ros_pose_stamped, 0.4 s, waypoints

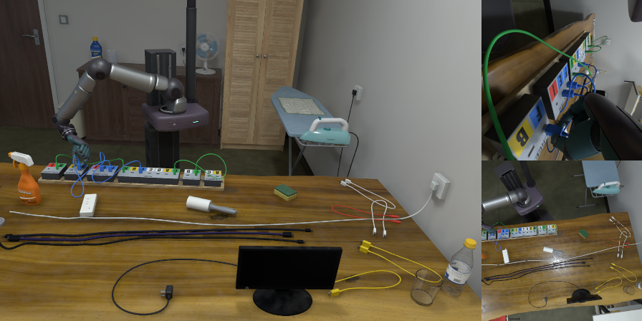R 68 -468 836, 63 -35 -69, 44 90 -5, 2, tips 17 36 124, 16 60 125, 7 45 62, -10 43 56, -22 42 51. Base. Camera 1744 -662 1647, -75 49 -43, 52 85 7
pose: {position: {x: 0.0682, y: -0.4683, z: 0.8362}, orientation: {x: 0.199, y: 0.898, z: -0.113, w: 0.375}}
gripper: {position: 0.0016}
thumb: {thumb_x: 0.0170, thumb_y: 0.0357, thumb_z: 0.1241}
index: {index_x: 0.0161, index_y: 0.0599, index_z: 0.1251}
middle: {middle_x: 0.0065, middle_y: 0.0448, middle_z: 0.0625}
ring: {ring_x: -0.0100, ring_y: 0.0433, ring_z: 0.0558}
little: {little_x: -0.0218, little_y: 0.0417, little_z: 0.0507}
base: {forward: 0.0000, left: 0.0000, turn_left: 0.000}

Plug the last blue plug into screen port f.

pose: {position: {x: 0.0676, y: -0.4690, z: 0.8324}, orientation: {x: 0.196, y: 0.899, z: -0.111, w: 0.376}}
gripper: {position: 0.0000}
thumb: {thumb_x: 0.0211, thumb_y: 0.0697, thumb_z: 0.1072}
index: {index_x: 0.0222, index_y: 0.0262, index_z: 0.1073}
middle: {middle_x: 0.0065, middle_y: 0.0449, middle_z: 0.0632}
ring: {ring_x: -0.0101, ring_y: 0.0435, ring_z: 0.0556}
little: {little_x: -0.0214, little_y: 0.0417, little_z: 0.0507}
